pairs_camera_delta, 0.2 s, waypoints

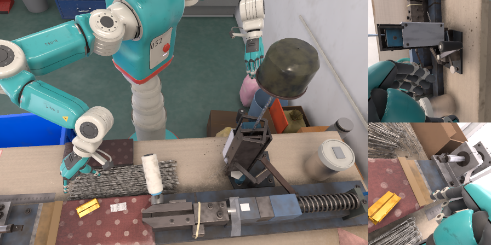R -235 138 555, 3 67 74, -84 42 -34, 46, tips 10 -7 82, 10 69 82, 4 29 49, -7 27 42, -15 26 38. L 206 -151 702, 41 64 64, 35 -77 54, 41, tips 10 -5 82, 14 -56 82, 3 -56 83, -8 -56 80, -18 -57 72. Camera 668, 6 -56 -83

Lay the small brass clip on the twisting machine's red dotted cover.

R: position x=-1 y=-27 z=-1 rotation rx=+0.1 ry=+0.0 rz=+0.1 grip=+1 thumb thumb_x=+0 thumb_y=+0 thumb_z=+0 index index_x=+0 index_y=+0 index_z=-1 middle middle_x=+0 middle_y=+0 middle_z=+0 ring ring_x=+0 ring_y=+0 ring_z=+2 little little_x=+1 little_y=-1 little_z=+1 | L: position x=+0 y=+0 z=+0 grip=-1 thumb thumb_x=+0 thumb_y=+0 thumb_z=+0 index index_x=+0 index_y=+0 index_z=+0 middle middle_x=+0 middle_y=+0 middle_z=+0 little little_x=-1 little_y=+0 little_z=+0
